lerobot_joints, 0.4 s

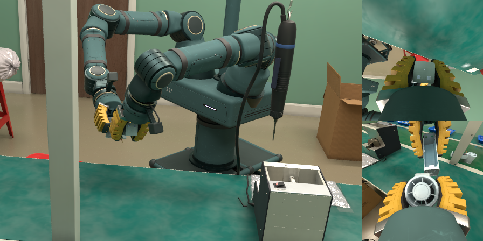R joints 7 78 46 75 15 13 73, 664 225 125, 26 90 -34, 96 -20 22, 51. L joints 33 63 50 45 142 -83 71, 704 314 151, 5 -42 -90, 94 -28 18, 27. Torso joints 7. Camera 1327 1143 615, -64 -67 -38, -74 67 7
{"right_j1.pos": 6.5, "right_j2.pos": 77.9, "right_j3.pos": 46.2, "right_j4.pos": 75.2, "right_j5.pos": 15.0, "right_j6.pos": 12.9, "right_j7.pos": 72.7, "right_grip.pos": 59, "left_j1.pos": 32.6, "left_j2.pos": 62.9, "left_j3.pos": 50.3, "left_j4.pos": 45.1, "left_j5.pos": 141.7, "left_j6.pos": -82.6, "left_j7.pos": 70.8, "left_grip.pos": 30, "t1.pos": 7.4}

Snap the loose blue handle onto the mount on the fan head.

{"right_j1.pos": 6.5, "right_j2.pos": 77.9, "right_j3.pos": 46.2, "right_j4.pos": 75.2, "right_j5.pos": 15.0, "right_j6.pos": 12.9, "right_j7.pos": 72.7, "right_grip.pos": 48, "left_j1.pos": 36.1, "left_j2.pos": 59.4, "left_j3.pos": 51.0, "left_j4.pos": 52.6, "left_j5.pos": 142.2, "left_j6.pos": -80.2, "left_j7.pos": 72.2, "left_grip.pos": 6, "t1.pos": 7.4}
